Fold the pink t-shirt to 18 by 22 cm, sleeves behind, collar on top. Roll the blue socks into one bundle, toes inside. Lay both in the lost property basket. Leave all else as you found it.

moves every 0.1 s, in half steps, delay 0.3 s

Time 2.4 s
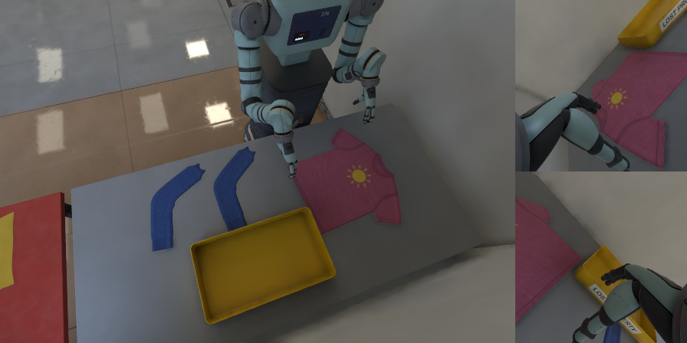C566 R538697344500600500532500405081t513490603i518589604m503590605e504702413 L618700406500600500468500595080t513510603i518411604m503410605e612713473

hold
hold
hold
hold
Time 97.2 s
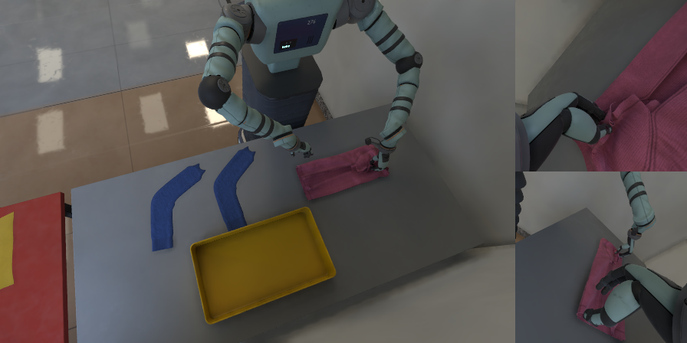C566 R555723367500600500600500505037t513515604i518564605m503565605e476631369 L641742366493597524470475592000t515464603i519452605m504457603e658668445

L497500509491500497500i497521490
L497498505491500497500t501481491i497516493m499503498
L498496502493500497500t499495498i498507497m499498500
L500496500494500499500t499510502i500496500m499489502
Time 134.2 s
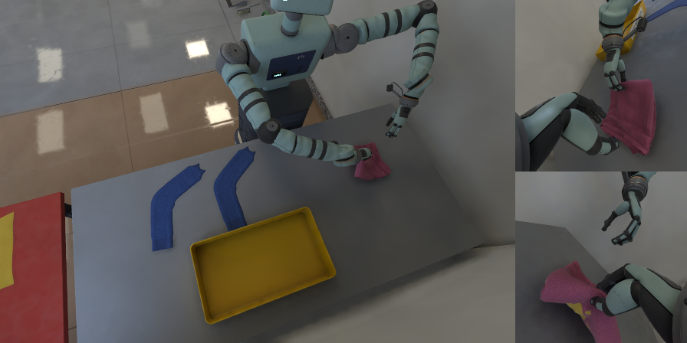C566 R622724366527596509592472529000t514536603i518548605m504547604e519676368 L647706390500600500520500598037t513486604i518436605m503436605e666645483

R501458506497500509500
R499460504497500509500
R499460504497500509500
R497458505497500507500
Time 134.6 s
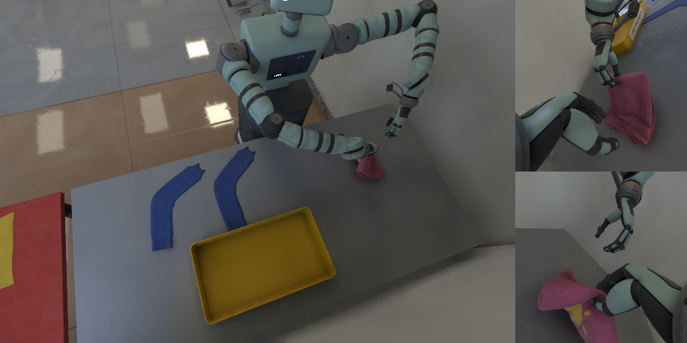C566 R623715366520598507593479529000t514536603i518548605m504547604e522668368 L647706390500600500520500598037t513486604i518436605m503436605e666645483

R495458505497500507500
R492456503497500507500e509464507
R490454504497500507500
R488454504497500507500
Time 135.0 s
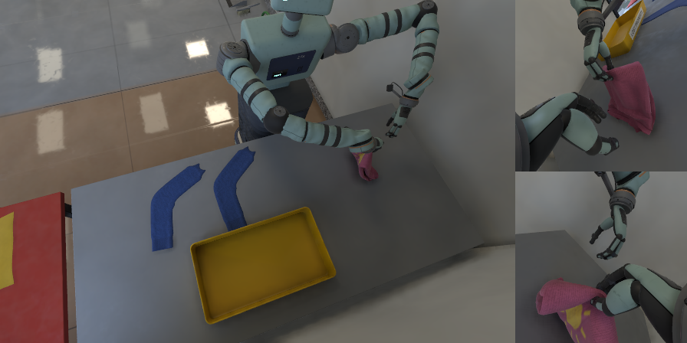C566 R623707367514599505594485529000t514536603i518548605m504547604e523661369 L647706390500600500520500598037t513486604i518436605m503436605e666645483

R486456502497500509500
R484458500497500509500
R484460502499500506500
R482464503499500506500
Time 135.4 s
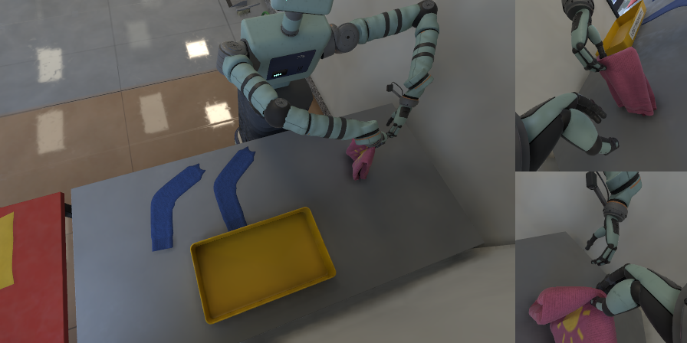C566 R621698367509600503595491529000t514536603i518548605m504547604e523653370 L647706390500600500520500598037t513486604i518436605m503436605e666645483

R480470501497500507500
R480478501497500507500
R482486501499500506500i499491497
R478492499499500506500
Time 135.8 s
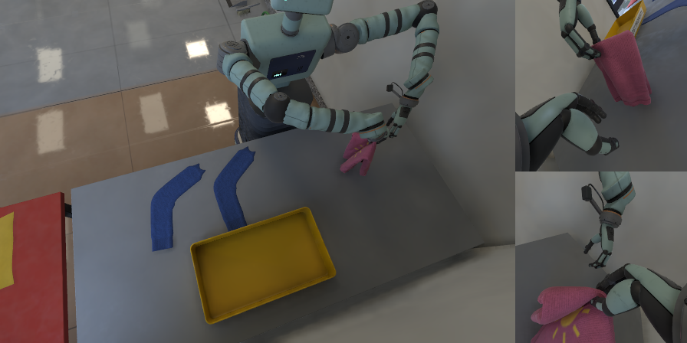C566 R617691367503600501595496529000t514536603i518548605m504547604e522647370 L647706390500600500520500598037t513486604i518436605m503436605e666645483

R473496498
R467496497t500512495e476488490
R461496494500498502500
R456496493i499491496m500497498
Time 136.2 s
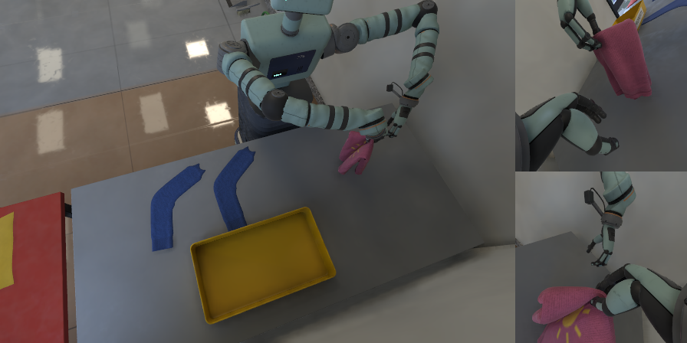C566 R613689366500600500596500529000t514535603i518547605m504546604e519645369 L647706390500600500520500598037t513486604i518436605m503436605e666645483

R452498491498500502500
R448496490
R444496490500500502500m500497499
R442496489500500502500
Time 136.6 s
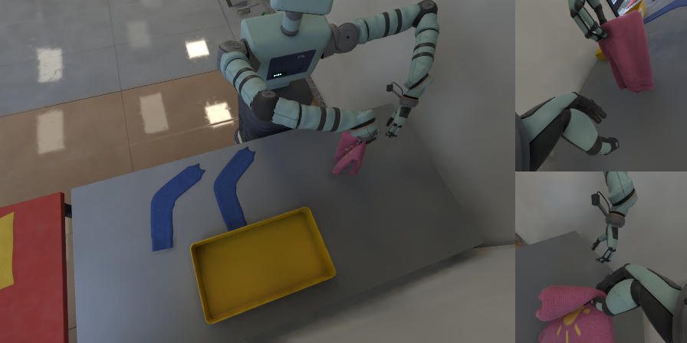C566 R604689364499600499595502530000t514536603i518548605m504546604e511642366 L647706390500600500520500598037t513486604i518436605m503436605e666645483

R439496485
R437498485500500502500
R435498486e448496492
R435496486500500502500e447490496
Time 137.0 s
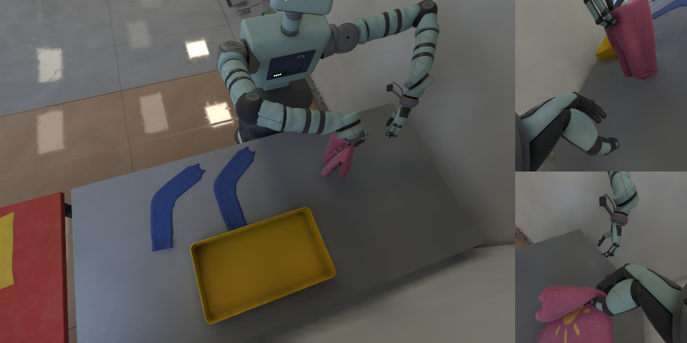C566 R592689361498600499595502530000t514536603i518548605m504546604e499641362 L647706390500600500520500598037t513486604i518436605m503436605e666645483

R433496486499500504500e445498496
R435496486e447502498
R435496484e449502500
R437496485500498502500e448504502
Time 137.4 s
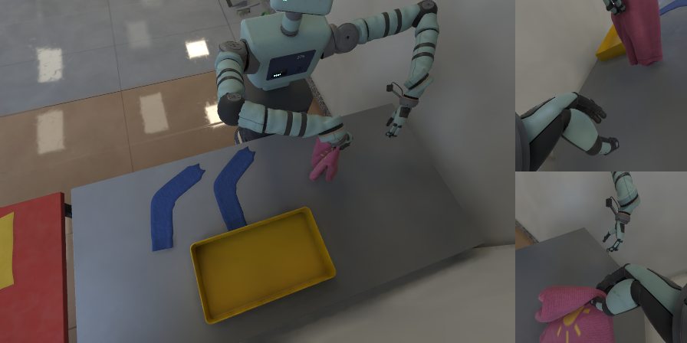C566 R578689358496600498596504529000t514536603i518548605m504546604e486640361 L647706390500600500520500598037t513486604i518436605m503436605e666645483

R439500485e452504503
R441496485500500502500e458502504
R443496486501500504500
R448498488
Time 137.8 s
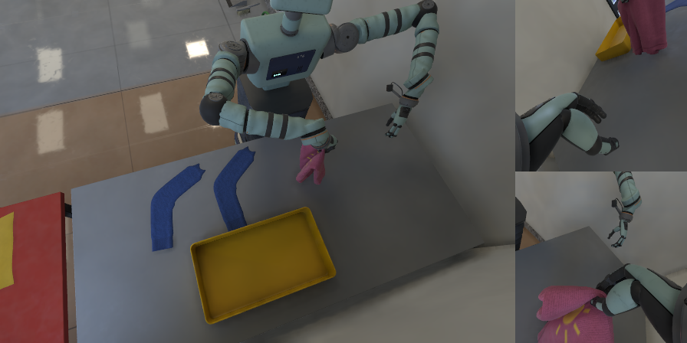C566 R566689354496600498595505530000t514536603i518548605m504546604e476640361 L647706390500600500520500598037t513486604i518436605m503436605e666645483

R452496489498500502500
R458496492
R462496492
R469496493500500502500
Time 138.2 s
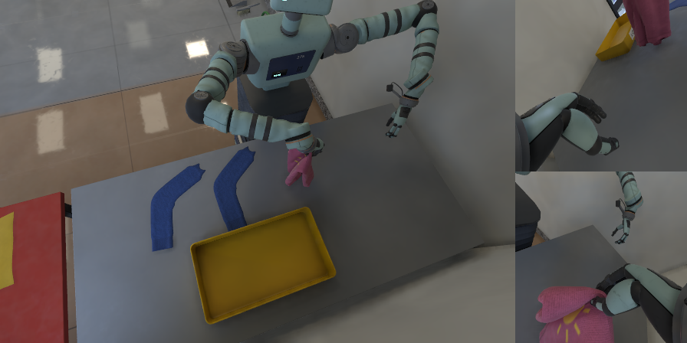C566 R554689351494600498595506530000t514536603i518548605m504546604e466641363 L647706390500600500520500598037t513486604i518436605m503436605e666645483

R475498496
R481498497498500502500
R488498498498500502500
hold
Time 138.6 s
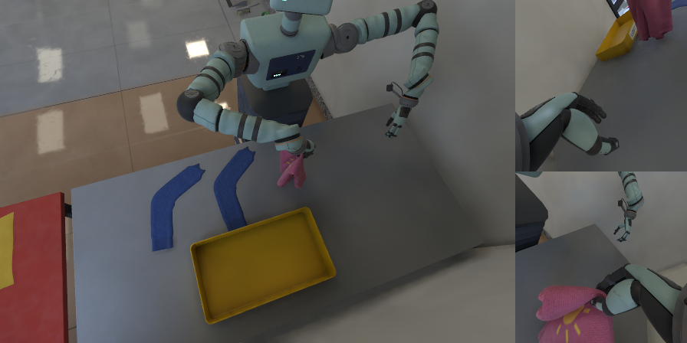C566 R546689349493600498595507530000t514536603i518548605m504546604e459641365 L647706390500600500520500598037t513486604i518436605m503436605e666645483

hold
R498496502
hold
hold
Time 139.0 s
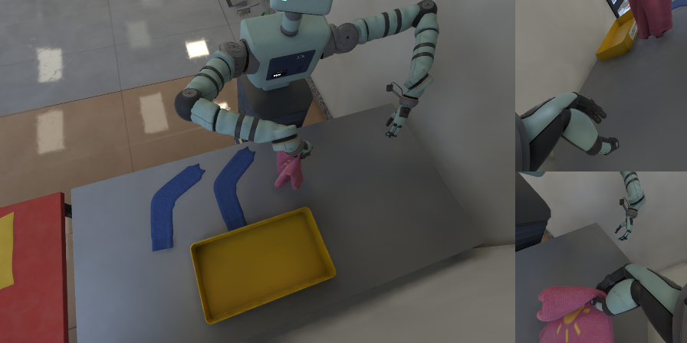C566 R545689348492600497595509530000t514536603i518548605m504546604e458641365 L647706390500600500520500598037t513486604i518436605m503436605e666645483

hold
hold
hold
hold
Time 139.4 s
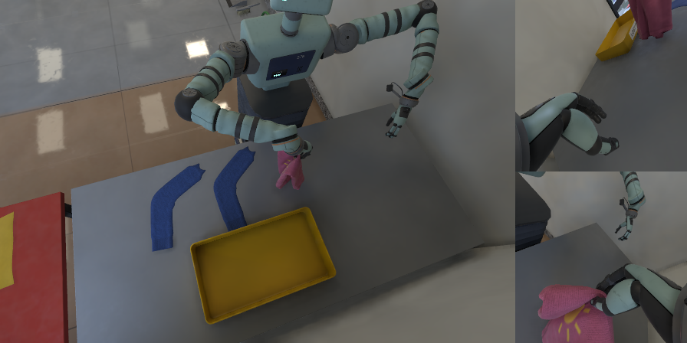C566 R545689348492600497595509530000t514536603i518548605m504546604e458641365 L647706390500600500520500598037t513486604i518436605m503436605e666645483

hold
hold
hold
hold
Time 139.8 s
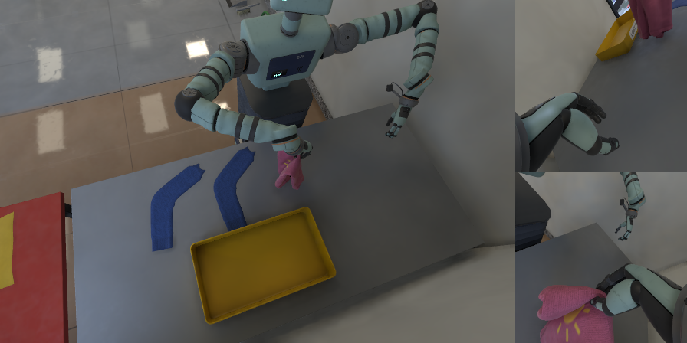C566 R545689348492600497595509530000t514536603i518548605m504546604e458641365 L647706390500600500520500598037t513486604i518436605m503436605e666645483

hold
hold
hold
hold
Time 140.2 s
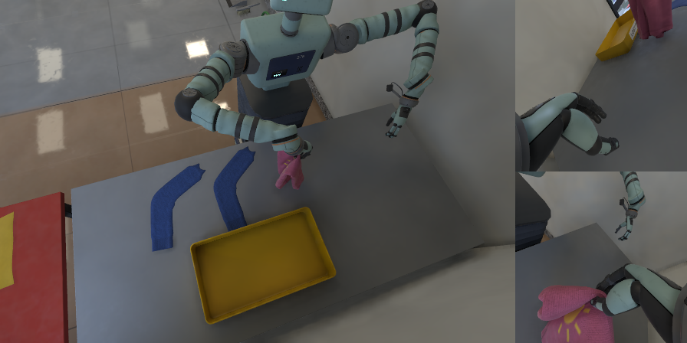C566 R545689348492600497595509530000t514536603i518548605m504546604e458641365 L647706390500600500520500598037t513486604i518436605m503436605e666645483

hold
hold
hold
hold
R498498502
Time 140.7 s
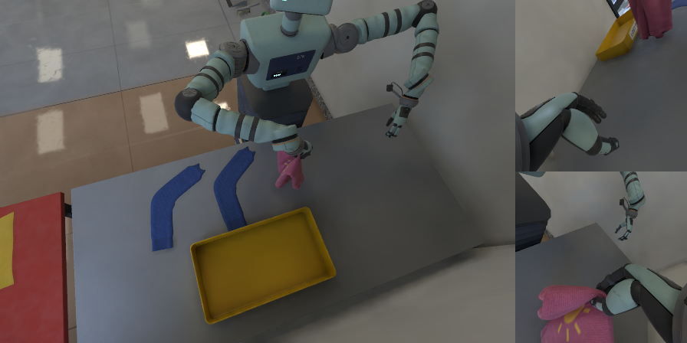C566 R545689348492600497595509530000t514536603i518548605m504546604e458641365 L647706390500600500520500598037t513486604i518436605m503436605e666645483

R509506507498500502500
R520516509499500506500
R524520510497500509500
R524520512497500507500
R526518514497500507500e535494493
R526518514497500507500
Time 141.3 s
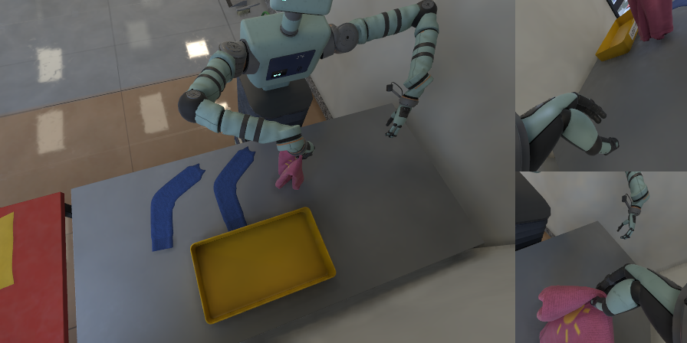C566 R547692349489599497595512530000t514536603i518548605m504546604e461642364 L647706390500600500520500598037t513486604i518436605m503436605e666645483

R526520512497500507500
R526520512497500507500
R528520512497500507500
R530518514497500507500
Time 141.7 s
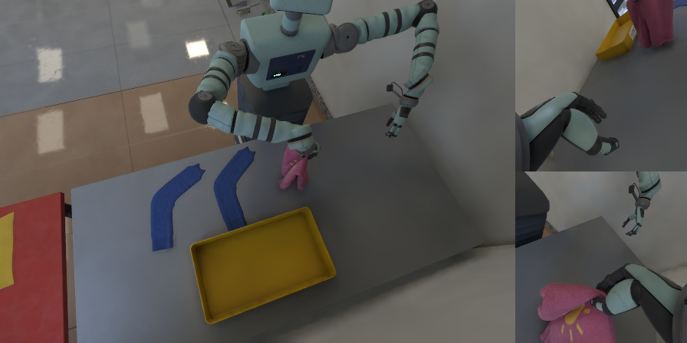C566 R554697352483598495594518530000t514536603i518548605m504546604e468641362 L647706390500600500520500598037t513486604i518436605m503436605e666645483

R531518515497500507500
R531518515497500507500
R533518515497500507500
R533520515497500507500
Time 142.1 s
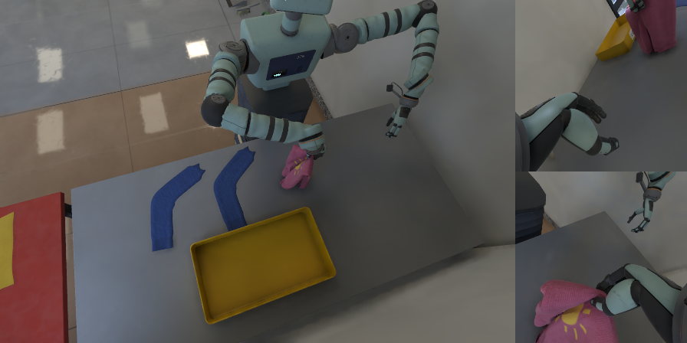C566 R560702354478597493593524529000t514536603i518548605m504546604e477641361 L647706390500600500520500598037t513486604i518436605m503436605e666645483

R533520515497500507500
R533520515497500507500
R533520515497500505500
R532520513497500505500
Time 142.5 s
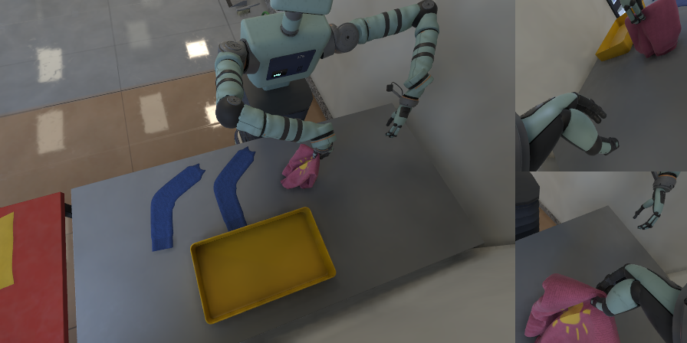C566 R569707358471595491591530529000t514536603i518548605m504546604e490643360 L647706390500600500520500598037t513486604i518436605m503436605e666645483

R530522514497500507500
R528524514499500506500e548512509
R530526514499500504500e546512511
R530526514497500505500
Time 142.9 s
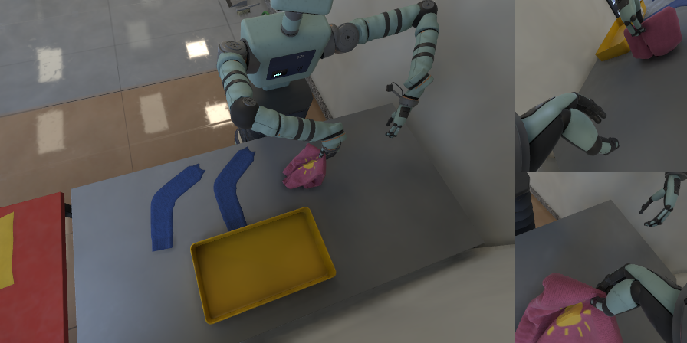C566 R576713360466594489589535528000t514536603i518547605m504546604e500645362 L647706390500600500520500598037t513486604i518436605m503436605e666645483

R528526514497500505500
R526528514497500505500
R526528514497500505500
R526528512497500505500
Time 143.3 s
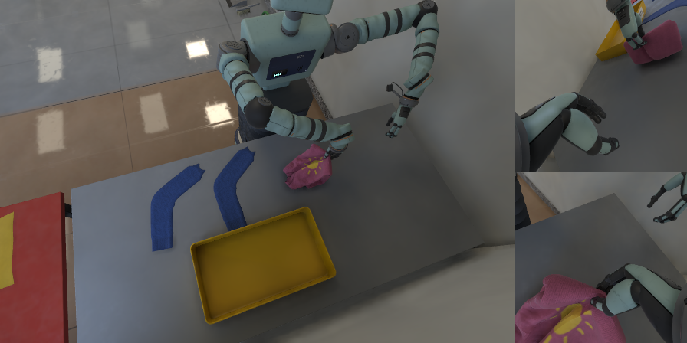C566 R583719363462592488588540528000t514536603i518547605m504546604e510648364 L647706390500600500520500598037t513486604i518436605m503436605e666645483

R526526512499500504500
R524524512499500504500
R522524513497500505500
R522526511
